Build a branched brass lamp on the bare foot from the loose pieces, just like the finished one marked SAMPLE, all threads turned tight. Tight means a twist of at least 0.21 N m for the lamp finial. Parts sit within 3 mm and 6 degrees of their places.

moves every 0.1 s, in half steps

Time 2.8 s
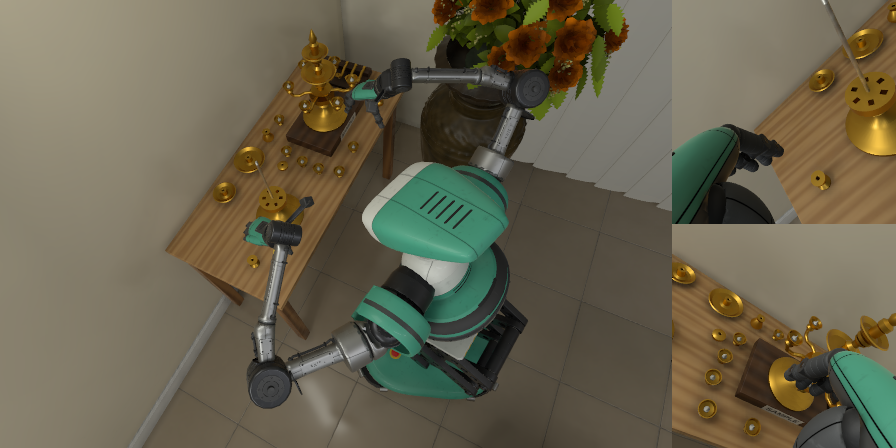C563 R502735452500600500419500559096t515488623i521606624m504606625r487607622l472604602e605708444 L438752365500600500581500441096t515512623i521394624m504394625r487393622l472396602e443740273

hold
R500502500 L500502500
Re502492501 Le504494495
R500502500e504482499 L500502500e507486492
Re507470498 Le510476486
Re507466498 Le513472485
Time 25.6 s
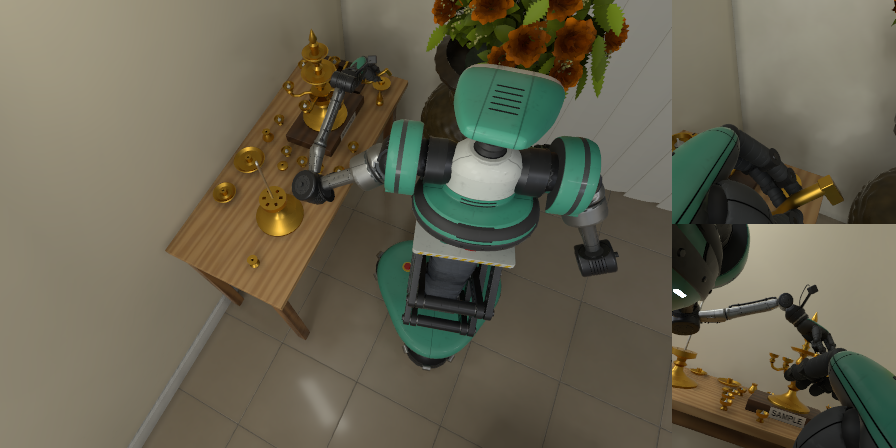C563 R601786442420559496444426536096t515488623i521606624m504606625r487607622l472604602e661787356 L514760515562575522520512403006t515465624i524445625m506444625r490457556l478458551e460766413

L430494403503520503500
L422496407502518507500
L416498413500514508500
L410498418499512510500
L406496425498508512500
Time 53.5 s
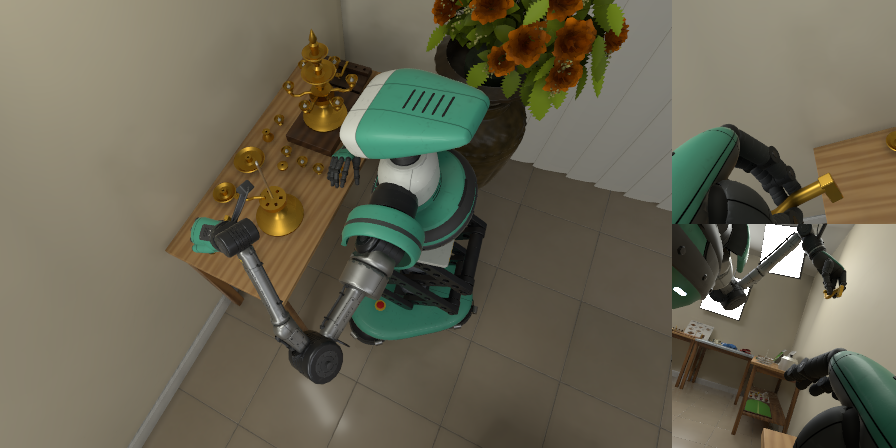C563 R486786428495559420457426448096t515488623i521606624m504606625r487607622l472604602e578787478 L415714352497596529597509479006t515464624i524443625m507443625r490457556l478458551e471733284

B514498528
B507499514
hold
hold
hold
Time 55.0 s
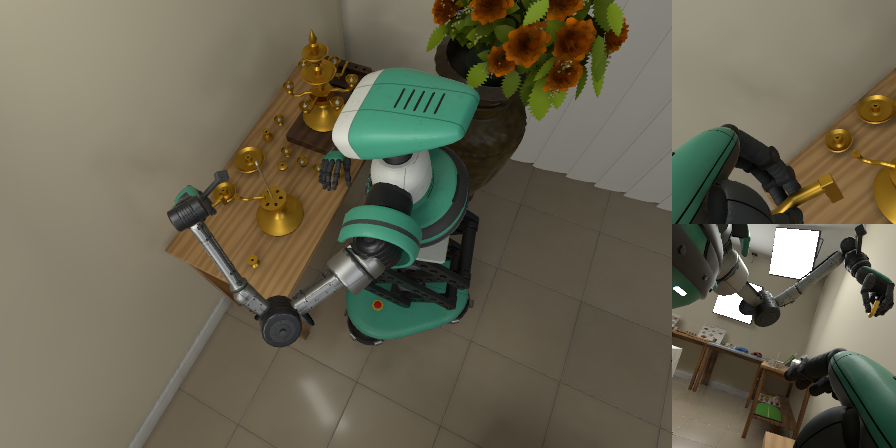C563 R481786427498559420460426446096t515488623i521606624m504606625r487607622l472604602e571787481 L402724376514598516573501432006t515464624i524443625m507443625r490457556l478458551e446739308

L475538609497554503500
L479538609497552503500
L483538610497552501500
L487538611499552502500
L491540610501552503500
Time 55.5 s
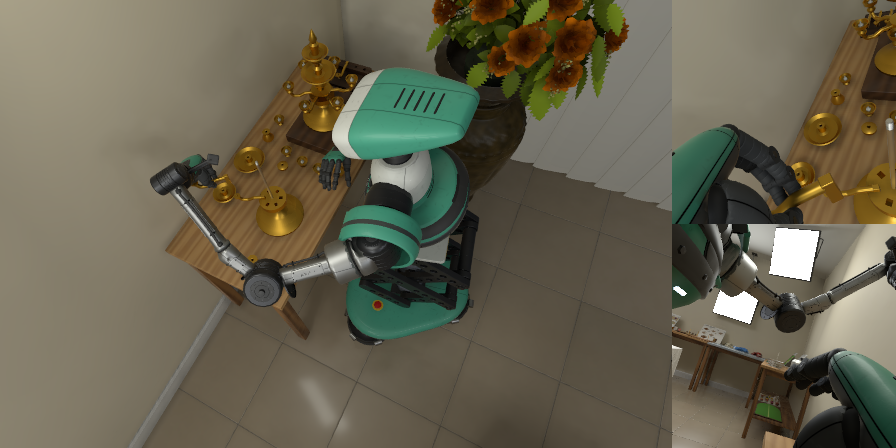C563 R481786427498559420460426446096t515488623i521606624m504606625r487607622l472604602e571787481 L396735406518598503529498404006t515464624i524443625m507443625r490457556l478458551e437739333

L495542610501552503500t502482493m498510495
L500542609501552503500
L509546607503554503500
L519550602505554504500e508472590
L529556589507554504500e512480577
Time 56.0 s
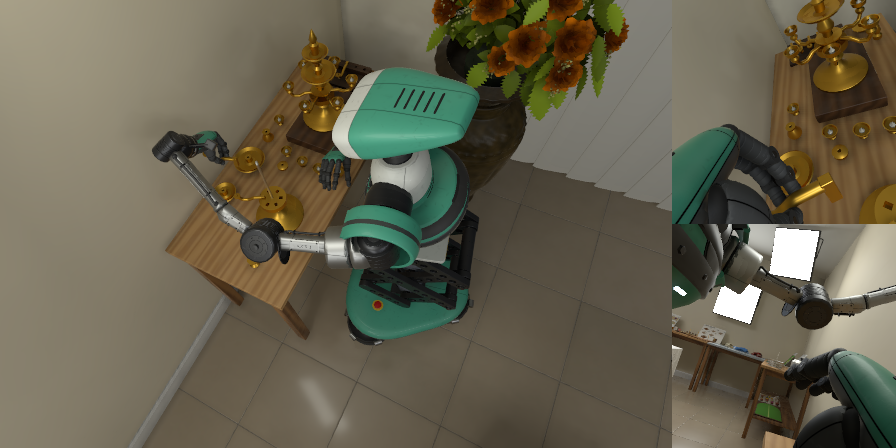C563 R481786427499559420460426446096t515488623i521606624m504606625r487607622l472604602e571787481 L397746433516599496482499402006t515464624i524443625m506443625r490457556l478458551e435734359

L537562570509554505500e514496569
L548572546510556501500e516522551
L557580526509556499500e512536529
L560584502507556498500e506540506
L557582484504556495500e506534495
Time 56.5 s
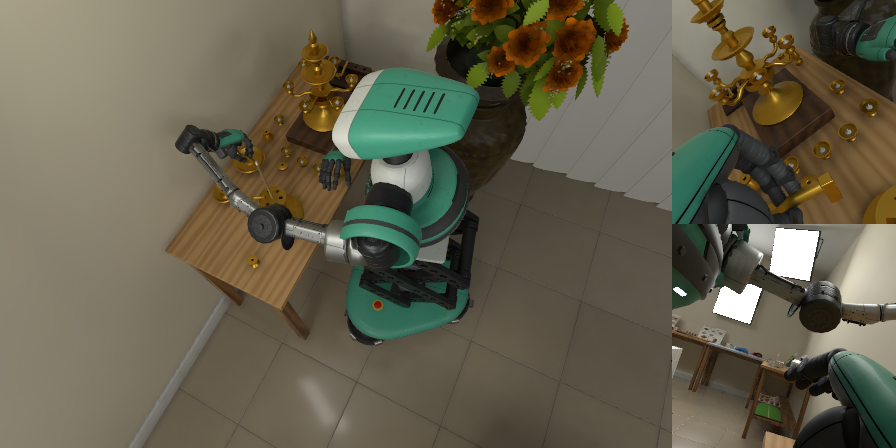C563 R481786427499559419460426446096t515488623i521606624m504606625r487607622l472604602e571787481 L409765444513599495438504422006t515464624i524443625m506443625r490457556l478458551e439738369

L543576476504552493500e504522501
L528572477502544492500e507518517
L513562485502536492500e513508531
L506552494502526494500e513498538
L501530498501514498500e509494526
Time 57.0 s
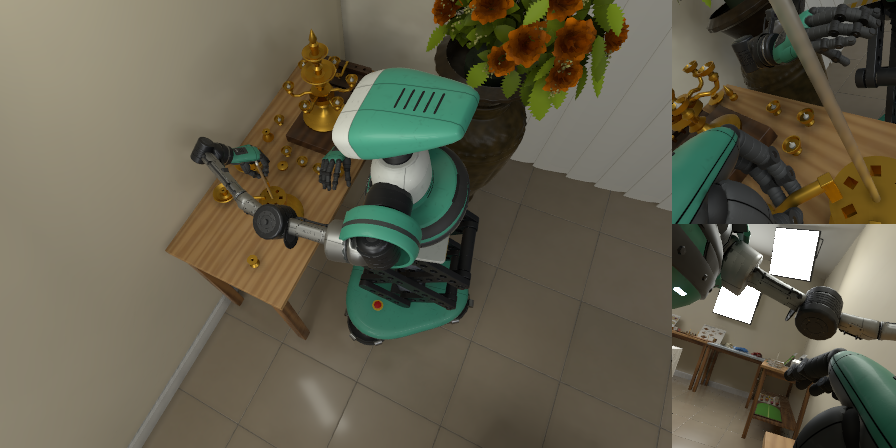C563 R481786427499559420460426446096t515488623i521606624m504606625r487607622l472604602e571787481 L416783440517598492415510449006t515464624i524443625m506443625r490457556l478458551e441742374

L499510497500506500500e503494511
L501500498
hold
hold
hold
L499502496501500503500
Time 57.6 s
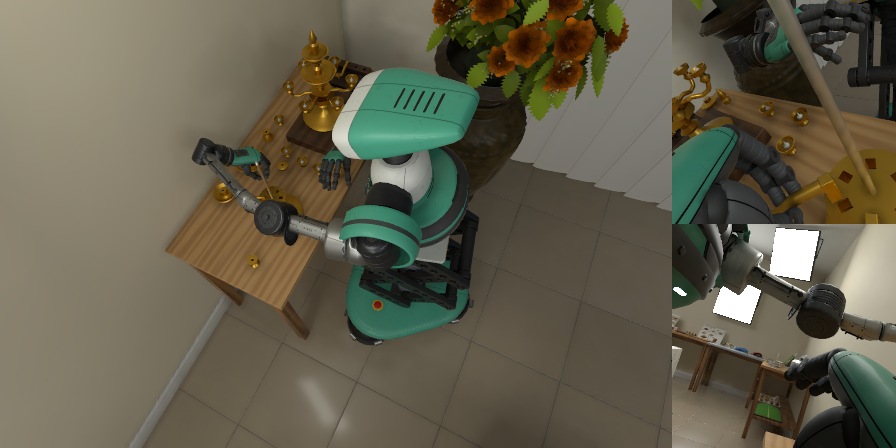C563 R481786427498559420460426446096t515488623i521606624m504606625r487607622l472604602e571787481 L416784439516598492413510451006t515464624i524443625m506443625r490457556l478458551e441741375

L498508493503500503500
L498510493505500504500
L497510495
hold
L501502498502500501500
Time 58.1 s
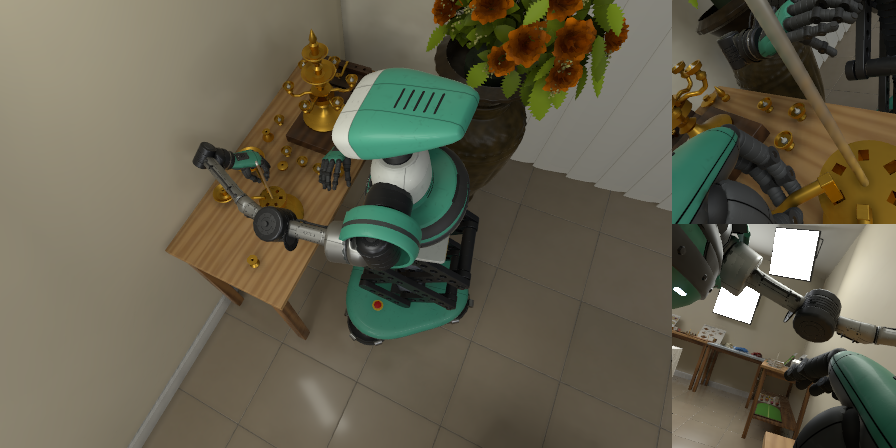C563 R481786427499559420460426446096t515488623i521606624m504606625r487607622l472604602e571787481 L415786438514599494413510452006t515464624i524443625m506443625r490457556l478458551e440744372

hold
hold
Lt501483494
hold
hold
